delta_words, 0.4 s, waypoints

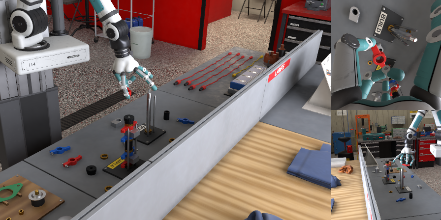R -110 621 1426, 22 98 2, 44 -8 -90, 126, tips 0 -48 146, 108 -35 132, 67 92 131, -30 40 148, 20 7 93. Camera 1670, 2 44 90, 100 -5 0

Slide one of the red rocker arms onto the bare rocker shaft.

R right 73 up 27 away 21 cw 17 tipright 3 close 15t500516495i500500500m500500500r509479495l500500500
